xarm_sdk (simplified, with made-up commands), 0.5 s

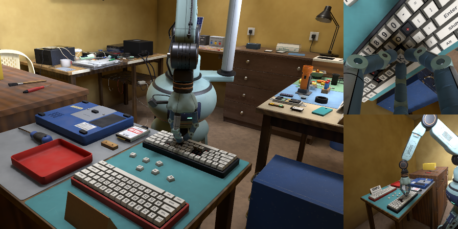R 424 -44 876, 0 0 -100, -92 40 0, 13, tips 0 -14 146, 13 7 147, -13 8 147. Base. Camera 1238 -121 1257, -93 5 -35, 5 100 3
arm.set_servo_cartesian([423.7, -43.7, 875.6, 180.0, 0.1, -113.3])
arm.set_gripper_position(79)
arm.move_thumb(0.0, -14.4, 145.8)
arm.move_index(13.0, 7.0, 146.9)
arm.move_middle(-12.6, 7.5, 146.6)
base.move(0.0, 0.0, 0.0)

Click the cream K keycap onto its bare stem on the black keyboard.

arm.set_servo_cartesian([424.6, -44.3, 869.5, 179.9, 0.0, -115.0])
arm.set_gripper_position(0)
arm.move_thumb(0.0, -11.6, 144.6)
arm.move_index(8.6, 4.8, 144.7)
arm.move_middle(-7.8, 4.2, 144.0)
base.move(-0.1, 0.0, 0.0)
